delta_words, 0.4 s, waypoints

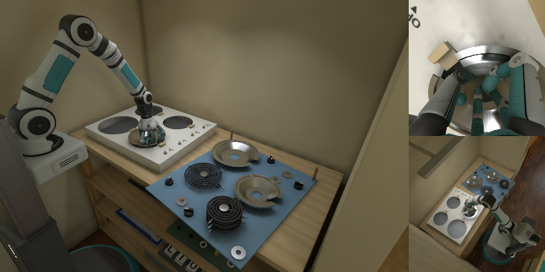R -269 708 1107, 9 99 -8, -78 12 62, 15, tips 0 -15 150, 25 -8 107, 5 15 148, -8 15 149, -25 -8 108. Base. Camera 761, 1 51 86, 100 -2 0

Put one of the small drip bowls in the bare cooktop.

R left 1 down 19 away 1 tipaway 1 close 15t500508496i501499502m500495498r499496499l499499501 B500500500
